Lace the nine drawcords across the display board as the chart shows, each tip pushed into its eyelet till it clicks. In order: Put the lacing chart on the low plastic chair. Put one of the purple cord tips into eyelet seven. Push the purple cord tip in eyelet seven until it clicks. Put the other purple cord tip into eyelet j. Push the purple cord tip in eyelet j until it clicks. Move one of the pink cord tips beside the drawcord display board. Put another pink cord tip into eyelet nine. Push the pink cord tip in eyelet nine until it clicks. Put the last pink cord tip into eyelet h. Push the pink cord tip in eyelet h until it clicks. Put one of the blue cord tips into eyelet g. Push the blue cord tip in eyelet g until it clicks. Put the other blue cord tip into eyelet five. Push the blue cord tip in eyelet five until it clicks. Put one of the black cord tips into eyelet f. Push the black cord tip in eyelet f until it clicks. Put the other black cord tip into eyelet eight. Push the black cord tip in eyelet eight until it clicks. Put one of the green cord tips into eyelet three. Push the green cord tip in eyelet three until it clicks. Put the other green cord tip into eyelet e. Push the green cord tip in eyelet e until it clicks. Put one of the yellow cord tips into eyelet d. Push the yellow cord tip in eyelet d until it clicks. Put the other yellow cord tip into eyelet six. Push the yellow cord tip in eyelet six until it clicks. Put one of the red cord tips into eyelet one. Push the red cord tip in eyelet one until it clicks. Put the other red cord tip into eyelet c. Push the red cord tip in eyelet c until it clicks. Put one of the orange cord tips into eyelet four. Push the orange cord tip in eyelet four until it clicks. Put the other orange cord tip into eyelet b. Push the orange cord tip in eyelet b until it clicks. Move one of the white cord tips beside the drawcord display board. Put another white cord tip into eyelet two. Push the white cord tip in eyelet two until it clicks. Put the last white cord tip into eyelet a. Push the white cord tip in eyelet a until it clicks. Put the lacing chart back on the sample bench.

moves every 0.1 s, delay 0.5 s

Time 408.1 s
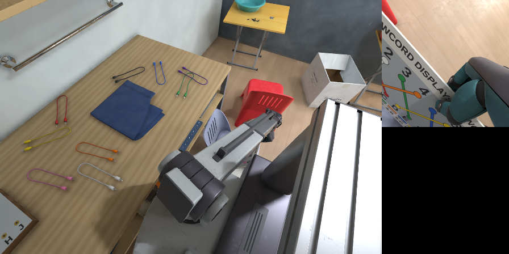C557 R606748389454588513585548479000t515538622i521551620m504549623r488547619l473548606e588679369 E440557

Ri500501500m500501500r500501500l500501500
R499499500r500502500
Rt500500499i500501500m500502499r500503501l500502500
Ri500501500r500502500
Rt500496499i500505501m500505499r500505500l500505501
Rt500493500i500510502m500511500r500510500l499514502
Rt500495500m500510501l499510502
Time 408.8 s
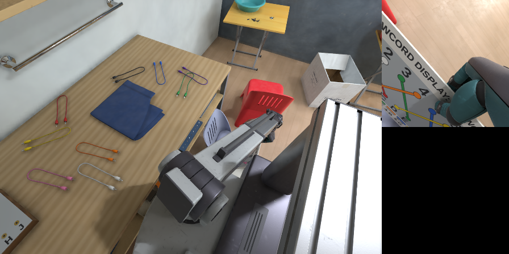C557 R606748388454588513585548479001t515536622i521553620m504550623r487547619l473548606e588679369 E440557

Rt500499501i500505501r500507500l500507501
Rt500502500r500505499l500505500
Ri500499500
Rt500498500i500503500m500504500r500506500l500505500
Rt500494500i500506500m500507500r500508500l500507500
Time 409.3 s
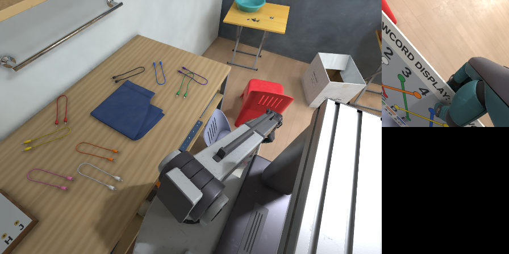C557 R606748388454588513585548479015t515530622i521562623m504560622r487557620l473560608e588679369 E440557

Rt500492500i500508500m500508500r500509500l500509500
Ri500506500m500506500l500506500
Rl500504500
hold
hold
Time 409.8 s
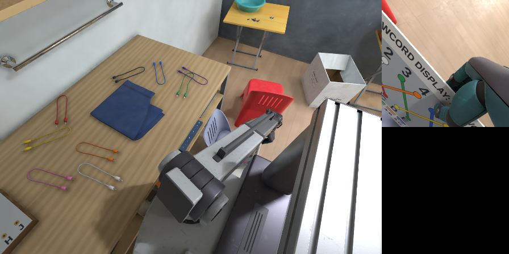C557 R606748388454588513585548479020t515530622i521565623m504565623r487565619l473566608e588679369 E440557

hold
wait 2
R502494499t500497500i500503500m500503500r500503500l500503500
R506487497t500493500i500506500m500506500r500506500l500506499
R510479495i500506500m500506500r500506500
R511471494
